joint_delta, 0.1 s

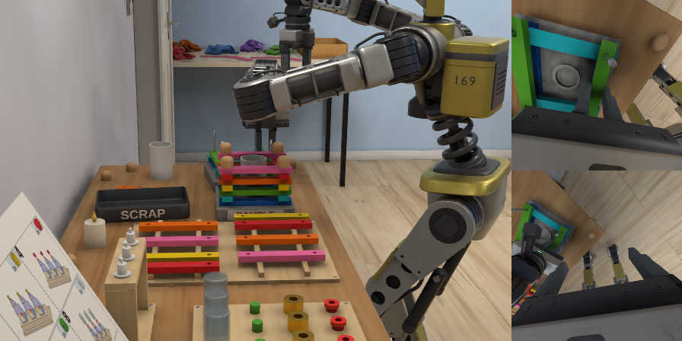R joints 104 20 -85 97 -76 98 -101, 402 -30 243, 0 0 -100, 0 -100 0, 110. L joints 70 38 -79 109 75 -94 21, 405 130 61, 0 0 -100, -74 -67 0, 21. Torso joints 369. Base. Camera -416 1614 509, 48 -83 -28, -87 -50 1

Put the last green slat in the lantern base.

L499500499500499501500511 B500500500
